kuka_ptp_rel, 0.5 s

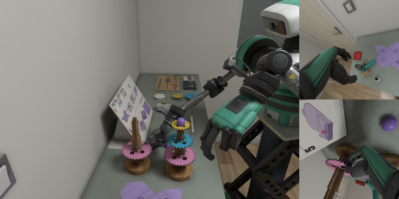R joints 29 32 -46 93 -146 36 8, 592 -67 98, 82 57 1, 1 1 -100, 0, tips 15 40 123, 23 55 124, 5 55 124, -10 43 56, -22 42 51. L joints 57 71 -21 114 63 -102 45, 459 379 407, 0 -2 -100, -93 -36 0, 59, tips 15 -10 124, 24 -84 126, 6 -84 126, -10 -40 66, -21 -39 60. Torso joints 326. Base. Camera 676 780 751, -11 -89 -44, -99 14 -3

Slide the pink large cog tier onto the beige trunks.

R: PTP_REL {A1 -0.02, A2 -0.05, A3 -0.01, A4 -0.06, A5 -0.04, A6 -0.04, A7 -0.01}
R: SET_thumb({thumb_x 0.1, thumb_y -8.3, thumb_z 3.4})
R: SET_index({index_x 0.6, index_y 2.7, index_z 0.8})
R: SET_middle({middle_x 0.1, middle_y 2.4, middle_z 1.3})
L: GRIP(58.5)
